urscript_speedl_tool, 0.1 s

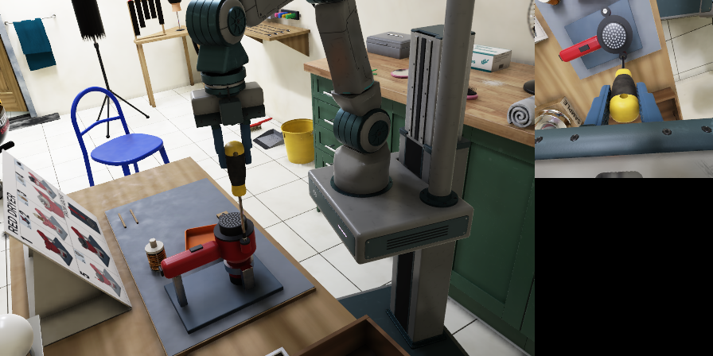R -85 319 667, -1 100 0, 97 1 23, 32. Base. Camera 647, -4 48 88, 100 9 0

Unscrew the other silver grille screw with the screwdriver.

speedl(in_tool([0.006, 0.008, 0.000, -0.01, 0.00, -2.23]), a=5)
rq_move(202)
set_base([0.000, 0.000, 0.00])
